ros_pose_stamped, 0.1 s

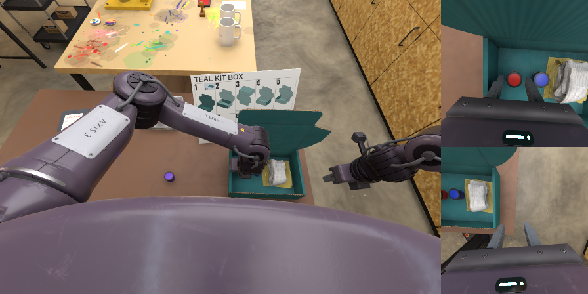R 307 -362 171, 14 0 -99, 16 -99 2, 42. L 369 -77 58, 25 0 -97, -1 -100 0, 47. Base. Camera 117 0 740, 45 2 -89, 5 -100 0
right_pose: {position: {x: 0.3075, y: -0.3620, z: 0.1714}, orientation: {x: 0.994, y: 0.080, z: 0.070, w: 0.006}}
right_gripper: {position: 0.0417}
left_pose: {position: {x: 0.3686, y: -0.0772, z: 0.0579}, orientation: {x: -0.992, y: 0.007, z: -0.129, w: 0.001}}
left_gripper: {position: 0.0467}
base: {forward: 0.0000, left: 0.0000, turn_left: 0.000}

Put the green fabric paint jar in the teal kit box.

left_pose: {position: {x: 0.3644, y: -0.0745, z: 0.0772}, orientation: {x: -0.992, y: 0.006, z: -0.129, w: 0.001}}
base: {forward: 0.0000, left: -0.0001, turn_left: 0.000}
